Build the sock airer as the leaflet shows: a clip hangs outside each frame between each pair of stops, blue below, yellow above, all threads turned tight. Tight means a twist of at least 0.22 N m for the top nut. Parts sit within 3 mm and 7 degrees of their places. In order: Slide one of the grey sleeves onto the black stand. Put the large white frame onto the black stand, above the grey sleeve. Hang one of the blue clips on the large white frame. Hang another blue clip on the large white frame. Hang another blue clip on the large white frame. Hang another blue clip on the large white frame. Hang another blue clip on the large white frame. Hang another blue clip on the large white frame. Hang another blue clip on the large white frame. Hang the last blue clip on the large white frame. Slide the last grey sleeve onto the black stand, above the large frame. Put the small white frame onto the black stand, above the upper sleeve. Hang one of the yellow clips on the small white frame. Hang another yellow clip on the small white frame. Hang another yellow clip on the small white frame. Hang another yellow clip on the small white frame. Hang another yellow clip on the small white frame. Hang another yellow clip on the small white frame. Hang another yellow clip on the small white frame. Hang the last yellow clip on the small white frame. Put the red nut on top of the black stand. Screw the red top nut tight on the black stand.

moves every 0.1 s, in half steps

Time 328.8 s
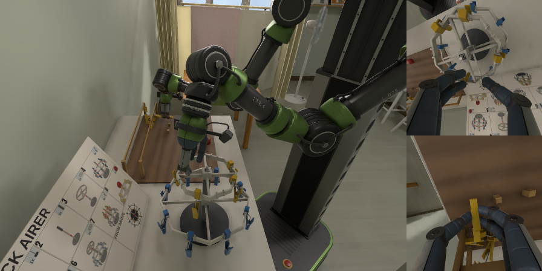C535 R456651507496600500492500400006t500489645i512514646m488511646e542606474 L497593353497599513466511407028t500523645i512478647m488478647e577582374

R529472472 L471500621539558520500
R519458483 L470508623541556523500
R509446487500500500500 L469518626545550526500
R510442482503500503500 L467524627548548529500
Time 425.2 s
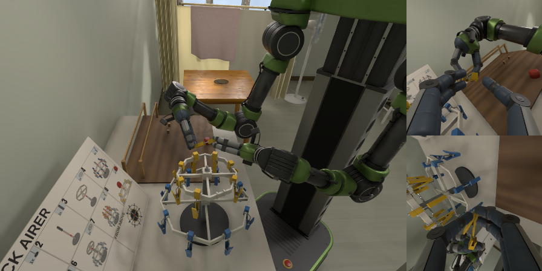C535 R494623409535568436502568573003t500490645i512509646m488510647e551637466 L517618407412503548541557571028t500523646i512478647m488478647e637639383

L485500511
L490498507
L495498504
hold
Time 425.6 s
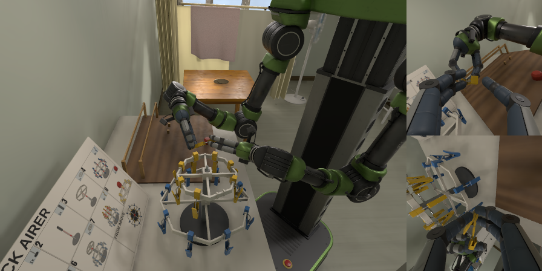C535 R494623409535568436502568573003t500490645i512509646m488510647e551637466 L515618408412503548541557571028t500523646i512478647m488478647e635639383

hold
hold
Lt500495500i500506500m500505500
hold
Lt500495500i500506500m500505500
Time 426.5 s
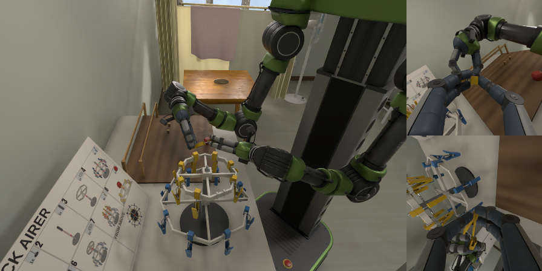C535 R494623409535568436502568573003t500490645i512509646m488510647e551637466 L514618408412503548541557571010t500514646i512487647m488487647e635639383

Lt500499500i500502499m500503500
Lt500496498i500504498m500503499
Lt500493496i500506497m500505497
Lt500490496i500508497m500506497
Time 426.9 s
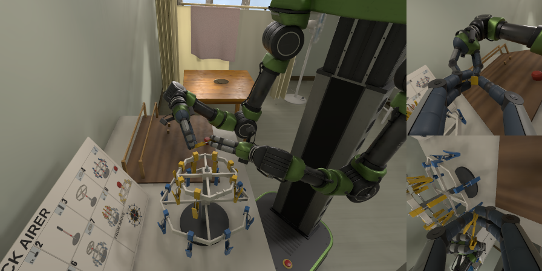C535 R494623409535568436502568573003t500489645i512509646m488510647e551637466 L514618408412504548541557571007t500513645i512489647m488488647e635639383

hold
Lm500507498
Lm500507497
hold
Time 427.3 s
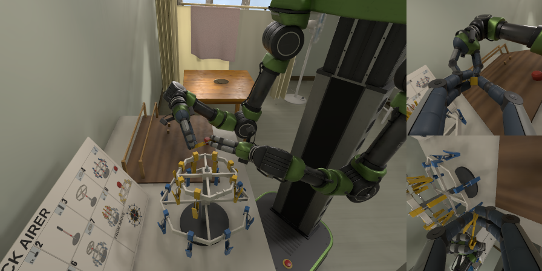C535 R494623409535568436502568573003t500489645i512509646m488510647e551637466 L514618408412504548541557571006t500512645i512489647m488488646e635639383

hold
Rt500503499i500499500m500496499
Rt500501500i500500501m500500501
Rt500499500i500502500m500502500
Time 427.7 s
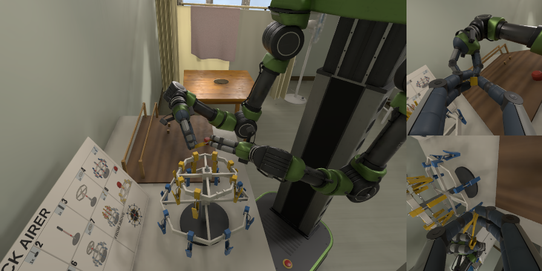C535 R494623409535568436502568573004t500489646i512510647m488511648e551637466 L514618408412504548541557571006t500512645i512490647m488488646e635639383

Rt500497500i500503500m500503500
Rt500496499i500504499m500504499
Rt500492500i500508500m500509499
Rt500492500i500508500m500509499 Li500502499m500508497
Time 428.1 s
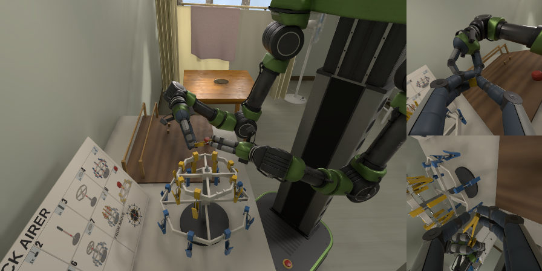C535 R494623409535568436502568573016t500483645i512515646m488517647e551637466 L514618408412504548541557571003t500511645i512493646m488488646e635639383

Ri500507501m500506500
Rt500497500
hold
R501494502
R497488508
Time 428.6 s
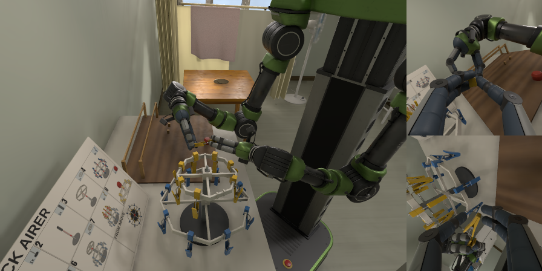C535 R494623409535568436502568573025t500478645i512520647m488521647e551637466 L514618408412504548541557571003t500510645i512493646m488488646e635639383

R493478519
R486470528
R485466531 L509490505
R486470528 L521476513504498498500
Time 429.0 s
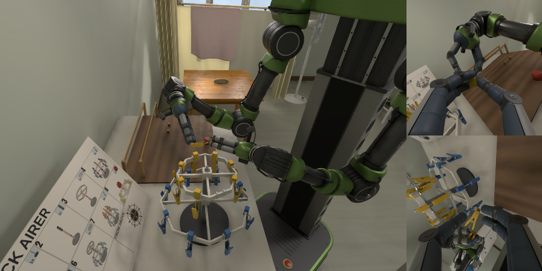C535 R492618413535568436502568573025t500478645i512521647m488521647e547636467 L515617409412503548541557571003t500510645i512493646m488488646e635639383

R493478519 L536446521505496498500
L549412526510492498500
L548382520509488500500
L538364507511484504500
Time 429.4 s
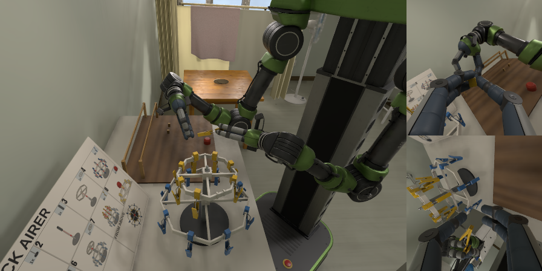C535 R490616416535568436502568573025t500478645i512521647m488521647e545635468 L520608412411503545540554574003t500510645i512493646m488488646e637639383

L518354487508480507500
L505352472507476510500
L494356457507474510500
L486360445508470512500
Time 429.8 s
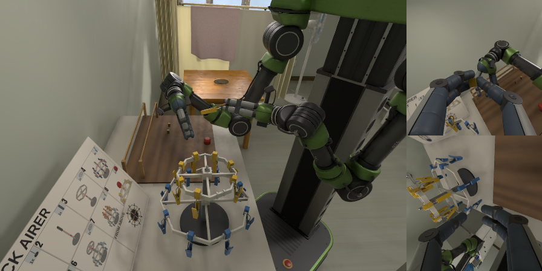C535 R490616415535568436502568573025t500478645i512521647m488521647e545635467 L523580408405497532526552582003t500510645i512493646m488488646e627638382

L482364436508468512500
L481368428509466511500
L483374418511466510500
L481380410513464509500
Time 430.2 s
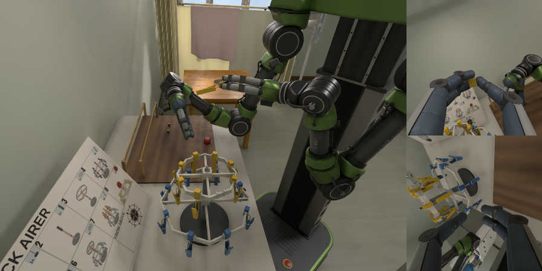C535 R490616415535568436502568573025t500478645i512521647m488521647e545635467 L519559398402491515509549587003t500510645i512493646m488488646e608632379

L482386401516462506500
L483394394518460501500
L485412384524458494500
L483432374528458490500
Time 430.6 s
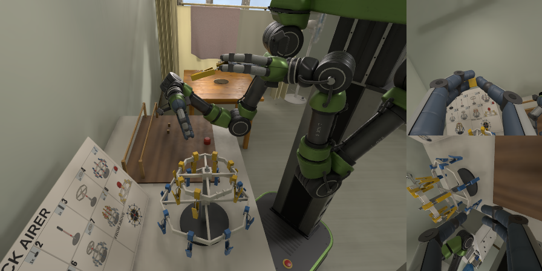C535 R490616415535568436502568573025t500478645i512521647m488521647e545635468 L515538377401490488485539591003t500510645i512493646m488488646e591621372

L482464368535458480500
L480500368539460469500
L483542380544464461500
L486578396544468456500i500501500m500509497
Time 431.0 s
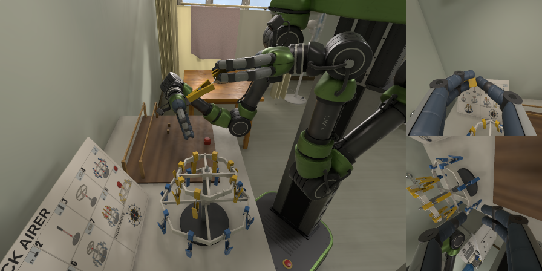C535 R490616415535568436502568573025t500478645i512521647m488521647e545635468 L511537354407511465468522592003t500510645i512493646m488488646e583612362

L494608417542474453500
L500626436540480452500
L507636453540484452500
L516640467538486452500
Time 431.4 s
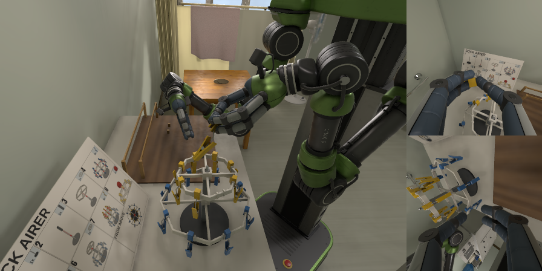C535 R490616415535568436502568573025t500478645i512521647m488521647e545635468 L510555342418541460461511591003t500510645i512492646m488488646e586613358

L523642479537488455500
L530644489535492456500
L530636498530494460500
L526622508525496467500
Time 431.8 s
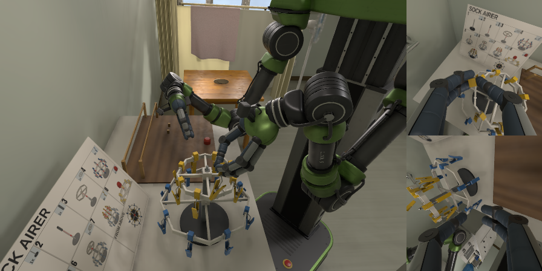C535 R490616415535568436502568573025t500478645i512521647m488521647e545635468 L515584338438572469456501590003t500510645i512492646m488488646e594619358

L517594514518496477500
L509562516509498487500
L503534512
L501514508501500497500
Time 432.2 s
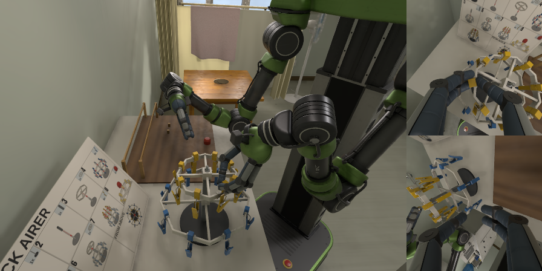C535 R490616415535568436502568573025t500478645i512521647m488521647e545635468 L517598341447580474455499589003t500510645i512492646m488488646e599624361

hold
hold
hold
L502492499t500495498m500510496
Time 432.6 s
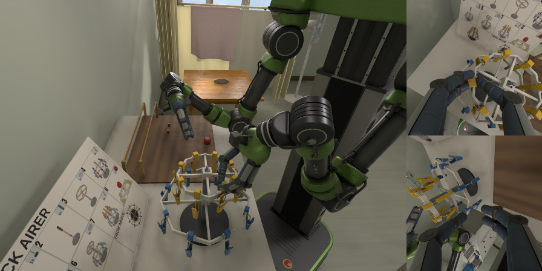C535 R490616415535568436502568573025t500478645i512521647m488521647e545635468 L516598341447581474455499589003t500510645i512492646m488488646e599624362

L504484498
L505474498499502503500
L509466496500506504500
L518464487499518513500
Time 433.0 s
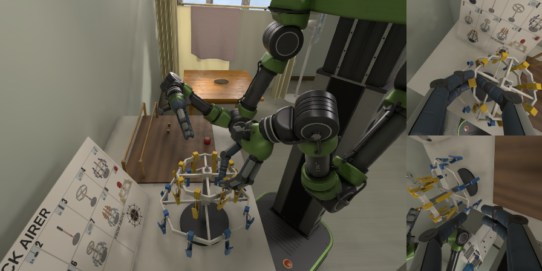C535 R490616415535568436502568573025t500478645i512521647m488521647e545635468 L517594341445580475457499590003t500510645i512492646m488488646e597622360

L531464475497528523500
L543470463496538535500
L550474456496544546500
L554478454498544554500
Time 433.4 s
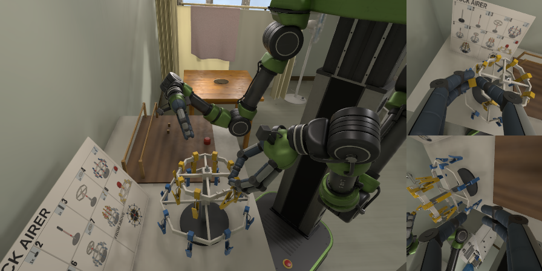C535 R490616415535568436502568573025t500478645i512521647m488521647e545635468 L522589336429569486475495597003t500510645i512492646m488488646e604624354

L554478454498538558500
L550480456499530562500
L546482460499524562500
L538484468500516553500
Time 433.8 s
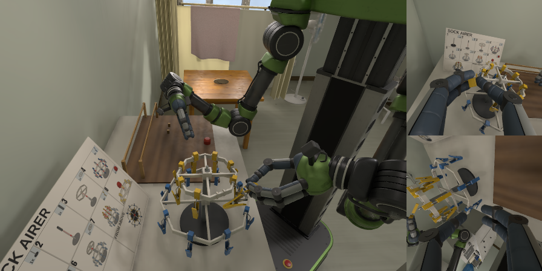C535 R491616415535568436502568573025t500478645i512521647m488521647e545635468 L531584328406535503500491600003t500510645i512492646m488488646e619630353

L529488476500510539500
L517492488499504522500
hold
hold
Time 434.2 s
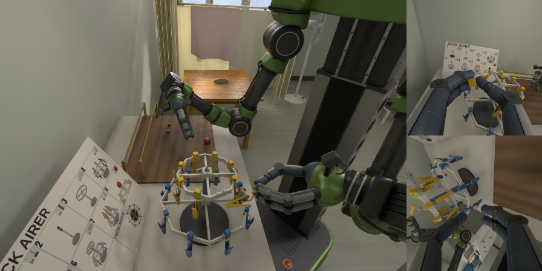C535 R490616415535568436502568573025t500478645i512521647m488521647e545635468 L534583325403522506504492600003t500510645i512492646m488488646e624632355

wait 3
L501500502
hold
hold
R503500501
Re504492500 L503500501e504494505
Re509484500 Le507488510
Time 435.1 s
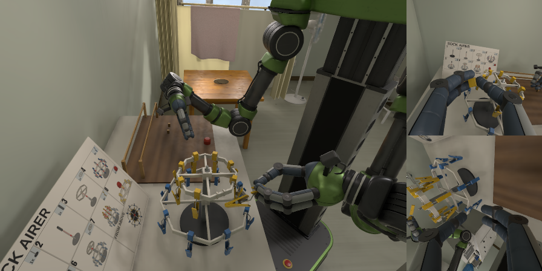C535 R490616415535568436502568573025t500478645i512521647m488521647e545635468 L533583326403522506504492600003t500510645i512492646m488488646e624632355

Re513476501 L503500501i500501500m500511495e512480517
Re515470500 Le513474520
Re518464501 Le516470521
Re520460500 Le517464523
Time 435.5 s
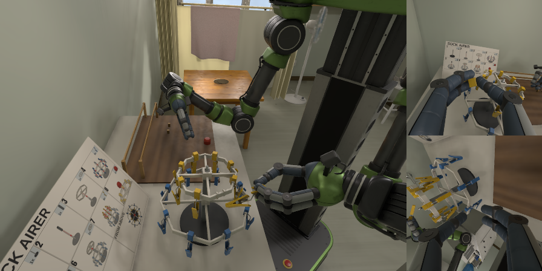C535 R491616415535568436502568573025t500478645i512521647m488521647e548630468 L533583326403522506504492600003t500510645i512492647m488488646e626628358

Re520456500 Le518462525
Re518456501 Le517460523
Re515458500 Le516462521
Re513460501 Le513464518
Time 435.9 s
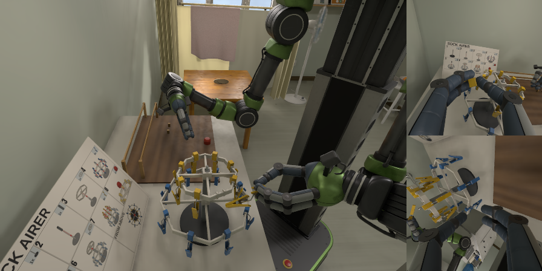C535 R491616415535568436502568573025t500478645i512521647m488521647e551622468 L533583326403522506504492600003t500510645i512492647m488488646e629621362

Re511466500 Le511468515
Re506472499 L503498501e508474512
Le505482506
hold
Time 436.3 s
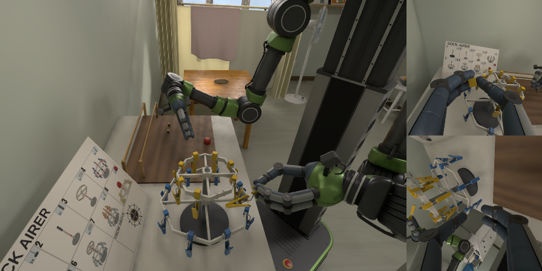C535 R491616415535568436502568573025t500478645i512521647m488521647e553617468 L533583326403522506504492600003t500510645i512492647m488488646e631616365

hold
hold
R500498500501500502500t500499500i500501500m500501500 L501498502
R496508500503500512500t500491500i500509500m500509500 L496500506500502491500
R487520501506500524500t500487500i500513500m500513500 L488504512499502478500
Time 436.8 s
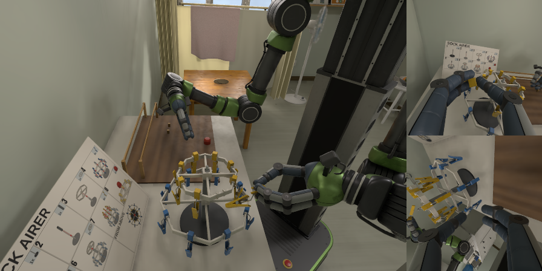C535 R490616415534569436500568573030t500476646i512523647m488523647e553617468 L533584326403523506504492600003t500510645i512492647m488488646e631616365

R477540502511498543500 L475510522499502459500
R467554504515498559500 L463516530499500444500
R459558507520494570500 L455522536496496432500
R457556511522492573500 L452524539494490428500
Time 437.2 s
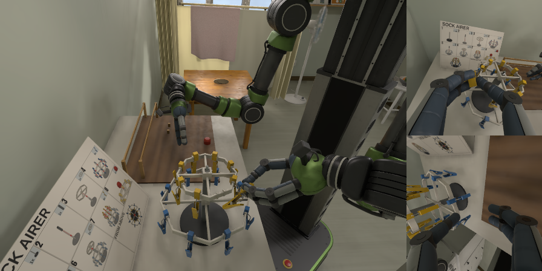C535 R485624416516579441483561578050t500465645i512533647m488533647e556618468 L529586330411546507503491600003t500510645i512492647m488488646e622613359

R457548513522486573500 L451524542492484429500
R461542515524482573500 L449526543492478433500
R464532516526478572500 L455530542492476444500
R466528517527476571500 L461534540494478457500
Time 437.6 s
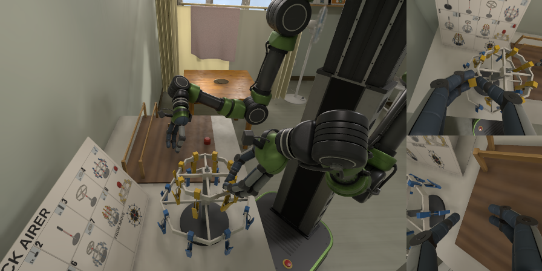C535 R477633418483586453455536582051t500465645i512534647m488534647e561618467 L520592336438578496491497600003t500510645i512492647m488488646e607607358

R471520518527472569500 L475530531495486474500
R474514516528468566500 L486524522
R479508516529464564500 L496514511498498496500
R483506512532462560500 L502506504
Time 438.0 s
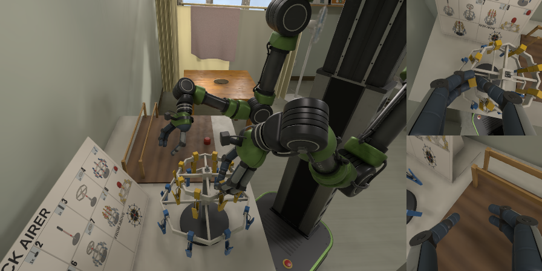C535 R470637422453579461432494573051t500465645i512534647m488534647e566619468 L515598341451587489482502598003t500510645i512492647m488488646e603606361

R490504511533458558500
R493500510534456557500
R498500510535454552500
R503498507536452550500
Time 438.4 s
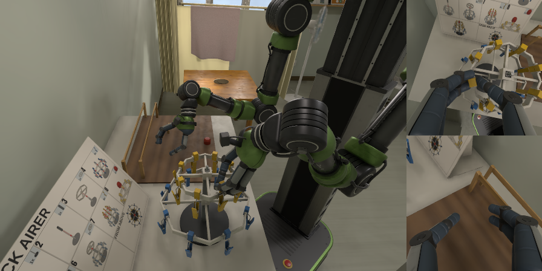C535 R468637423437568462424457549051t500465645i512534647m488534647e570619468 L515598341451587489482502598003t500510645i512492647m488488646e603606361

R510500507537450547500
R514500507539448544500
R520502506540446541500
R525504506541444537500
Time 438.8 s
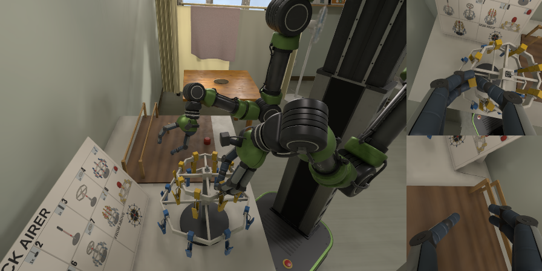C535 R469637424433560457429432517051t500465645i512534647m488534647e575619469 L515598341451587489482502598003t500510645i512492647m488488646e603606361

R529506507541442532500
R533508509542442529500
R536510512545440526500
R540512517546440523500
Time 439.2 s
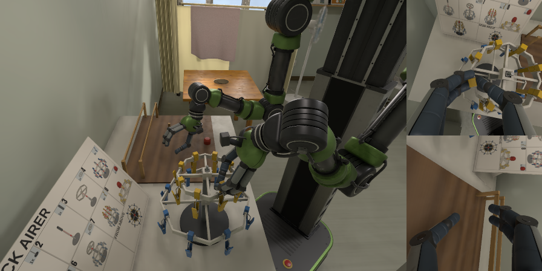C535 R475639426439559448448420471051t500465645i512534647m488534647e579619470 L515598341451587489482502598003t500510645i512492647m488488646e603606361

R544514520546440519500
R546516525547440516500
R549516531549440511500
R551518536550440508500
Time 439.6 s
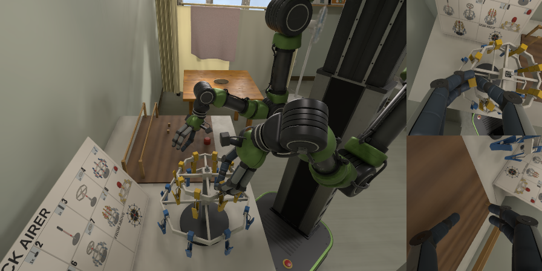C535 R482642430452569445474429434051t500465645i512534647m488534647e583619471 L515598341451587489482502598003t500510645i512492647m488488646e603606361

R554518542550440504500
R554516548551440501500
R556514556553442496500
R556510560554444493500
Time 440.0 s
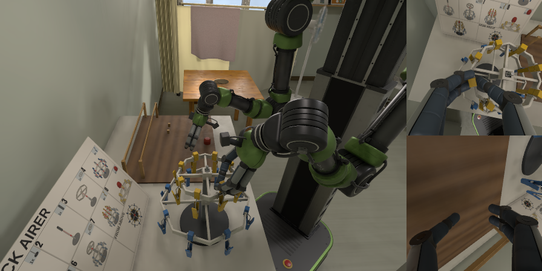C535 R492645438469584455503453412051t500465645i512534647m488534647e587618473 L515598341451587489482502598003t500510645i512492647m488488646e603606361

R556506567554444489500
R559502572555446486500
R557496578555448482500
R557490578553452481500
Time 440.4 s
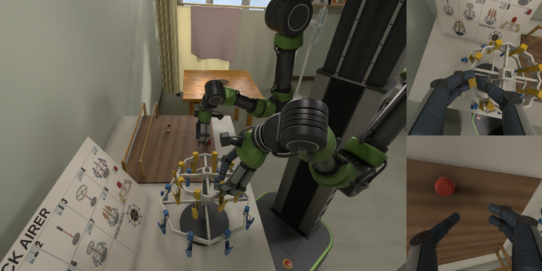C535 R502646451488597478531482407051t500465645i512534647m488534647e591618475 L515598341451587489482502598003t500510645i512492647m488488646e603606361

R547488566545460482500
R536490552534470487500
R520492530521484493500
hold
